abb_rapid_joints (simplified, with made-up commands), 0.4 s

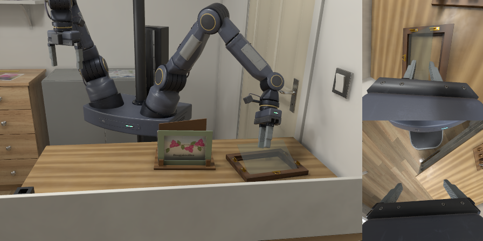R joints -28 14 9 92 -18 88 40, 369 -77 309, 0 0 -100, 0 100 0, 110. L joints 52 23 -38 96 56 53 4, 232 647 71, 49 6 -87, -71 -56 -44, 34. Torso joints 523. Base. Camera 1299 786 547, -86 -37 -35, -40 92 2
T_ROB_R: MoveAbsJ [-28.3,13.6,9.0,91.7,-17.9,87.6,40.1], v10, fine, tool0;
T_ROB_R: g_MoveTo 110.0;
T_ROB_L: MoveAbsJ [52.4,23.0,-37.6,95.5,55.8,52.6,4.1], v10, fine, tool0;
T_ROB_L: g_MoveTo 33.8;
Set_torso [522.7];
Set_base [0.0,0.0,0.0];

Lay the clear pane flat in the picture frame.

T_ROB_R: MoveAbsJ [-28.3,13.5,9.0,91.7,-17.9,87.6,40.0], v10, fine, tool0;
T_ROB_L: MoveAbsJ [55.6,24.4,-36.1,99.3,59.7,50.6,-2.9], v100, fine, tool0;
T_ROB_L: g_MoveTo 33.7;
